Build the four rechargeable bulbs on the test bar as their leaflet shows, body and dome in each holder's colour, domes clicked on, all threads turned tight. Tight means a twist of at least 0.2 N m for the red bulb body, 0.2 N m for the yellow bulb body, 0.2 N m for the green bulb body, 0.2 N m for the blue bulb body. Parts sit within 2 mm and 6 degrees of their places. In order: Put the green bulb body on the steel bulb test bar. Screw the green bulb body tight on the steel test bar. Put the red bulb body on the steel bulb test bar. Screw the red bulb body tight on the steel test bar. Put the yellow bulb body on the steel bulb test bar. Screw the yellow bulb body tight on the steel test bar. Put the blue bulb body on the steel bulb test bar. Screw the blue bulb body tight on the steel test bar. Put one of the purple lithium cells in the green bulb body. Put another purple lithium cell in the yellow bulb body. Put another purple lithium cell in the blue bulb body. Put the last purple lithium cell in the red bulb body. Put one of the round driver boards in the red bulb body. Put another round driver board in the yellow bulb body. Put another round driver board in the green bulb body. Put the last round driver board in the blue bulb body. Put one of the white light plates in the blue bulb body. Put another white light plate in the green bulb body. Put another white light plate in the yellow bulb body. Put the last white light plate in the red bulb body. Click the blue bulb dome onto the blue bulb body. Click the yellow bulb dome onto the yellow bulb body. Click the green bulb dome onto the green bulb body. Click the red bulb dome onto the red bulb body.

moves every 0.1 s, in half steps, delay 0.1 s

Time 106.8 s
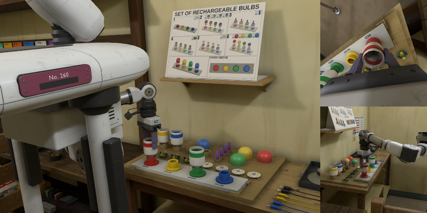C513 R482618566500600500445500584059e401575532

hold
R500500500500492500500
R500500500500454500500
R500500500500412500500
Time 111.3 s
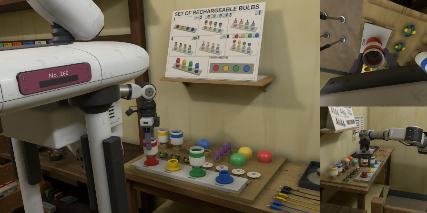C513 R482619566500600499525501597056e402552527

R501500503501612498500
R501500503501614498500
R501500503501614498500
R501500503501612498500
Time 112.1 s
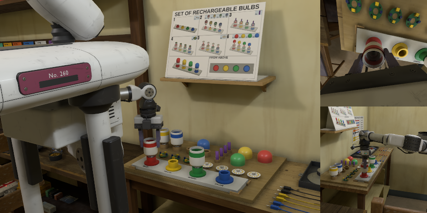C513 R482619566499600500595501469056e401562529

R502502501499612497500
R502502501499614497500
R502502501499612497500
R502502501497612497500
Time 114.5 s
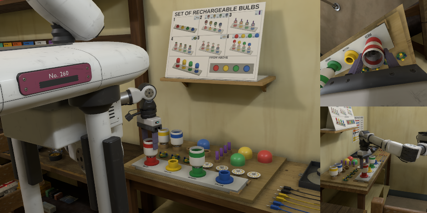C513 R482619566500600500440500580057e401575532

hold
hold
hold
hold
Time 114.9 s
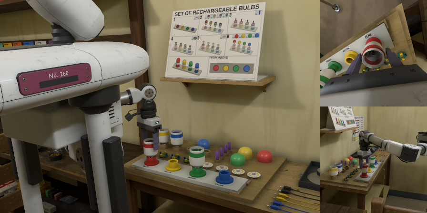C513 R482619566500600500442500581068e401575532

R500482500
R500462500
R501450503501500498497
R502452510502498496500
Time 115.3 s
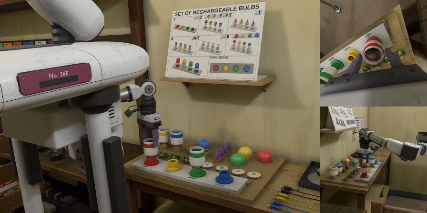C513 R482614566500600500442500581068e401573532

R510460537506494496500
R519470564509490493500
R526482587514486488500
R529492601518484484500
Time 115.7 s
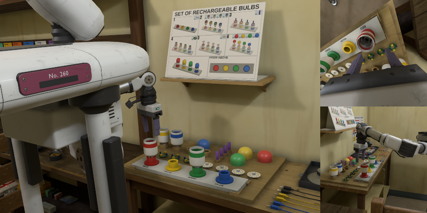C513 R484606576504600505438499578065e404569533

R529502606520482483500
R531508606520480483500
R531512606519480480500
R530514604519482480500
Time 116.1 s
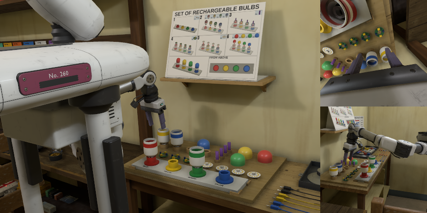C513 R492607601516596521426498568065e411572538

R527518596516486483500
R523522584513488486500
R516526559508492490500
R509526534507494494500
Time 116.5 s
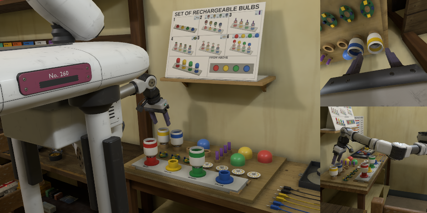C513 R496610617523592530421500561065e417575540

R505518515
hold
hold
hold
hold
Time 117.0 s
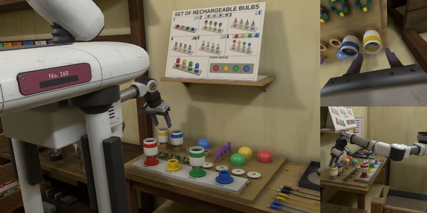C513 R497613620524591533420500560065e418577541

R500524500
R501546498
R501554498
R500546500
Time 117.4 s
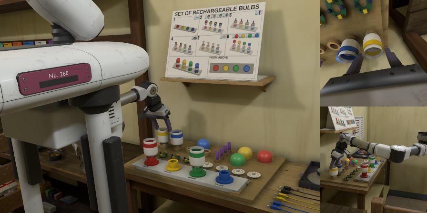C513 R497621620524591533420500560065e417581541

R500526500
R500510500
hold
R500500500500500500489
hold
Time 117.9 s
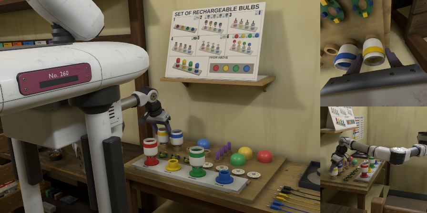C513 R497624620524591533420500560065e417583541

hold
hold
hold
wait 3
R500480500
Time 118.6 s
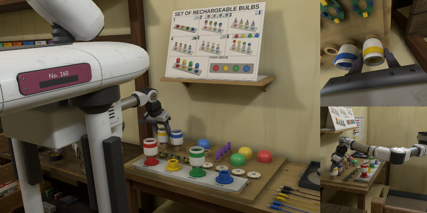C513 R497624620524591533420500560057e417583541

R500458500
R500440496
R500432489
R504424465e490466493
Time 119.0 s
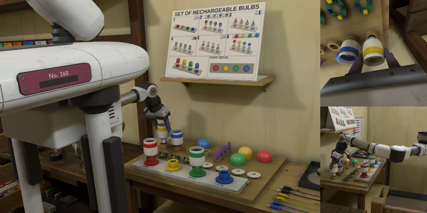C513 R497615619524591533420500560057e417577541

R507424438e479468489
R509440412e469476485
R510460398
R512484390
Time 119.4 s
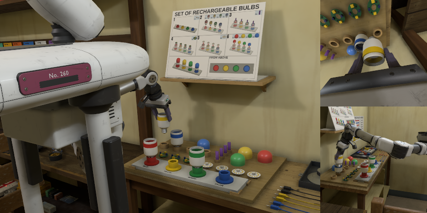C513 R498602607524591533420500560057e413572539

R511496385
R511506385
R511514385
R511520385
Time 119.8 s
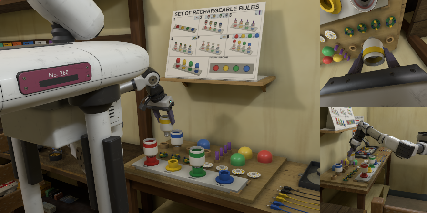C513 R501600584524591534420499559057e406570534

R511526387
R511530396
R509534406
R507532431
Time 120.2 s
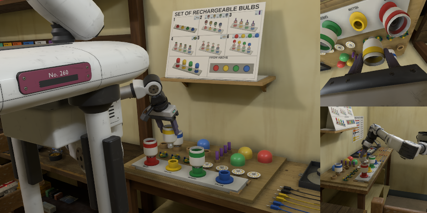C513 R503606558524591534420499559057e402571532

R503526456
R503516477
hold
R500502500498502499500
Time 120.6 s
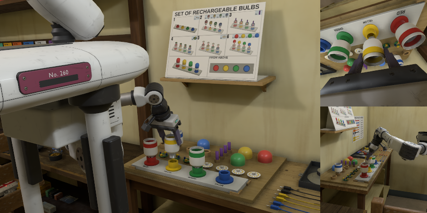C513 R504610550524591533420500560057e402572532

R500500500
hold
hold
hold
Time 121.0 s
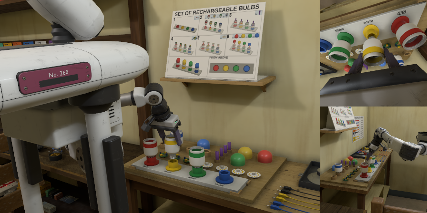C513 R504610550525591532420500560057e401572532

R500512500e504510502
R500524500e504518502
R499528502
R499526502
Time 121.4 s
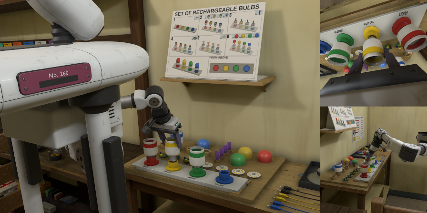C513 R504614550525591532420500560057e402574532

R500516500
hold
hold
R500502500499500502511
hold
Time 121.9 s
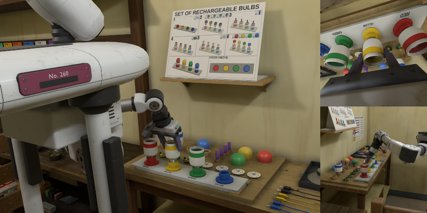C513 R504616550525591533420500560057e401576532

hold
hold
hold
hold
hold
